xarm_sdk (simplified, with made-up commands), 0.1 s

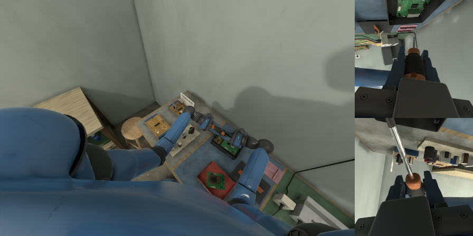R 511 -149 947, 37 77 -51, -92 23 -31, 37. L 516 -117 959, -8 -91 -42, 92 -23 31, 33. Base. Camera 98 22 1622, 54 17 -83, 30 -95 0
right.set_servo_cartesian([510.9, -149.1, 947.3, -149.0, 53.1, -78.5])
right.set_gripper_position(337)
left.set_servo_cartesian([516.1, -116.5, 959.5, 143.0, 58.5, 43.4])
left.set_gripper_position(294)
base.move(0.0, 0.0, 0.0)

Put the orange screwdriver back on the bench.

right.set_servo_cartesian([511.1, -149.1, 947.0, -148.9, 53.1, -78.5])
right.set_gripper_position(3)
left.set_servo_cartesian([516.1, -116.5, 959.6, 142.9, 58.5, 43.3])
left.set_gripper_position(208)
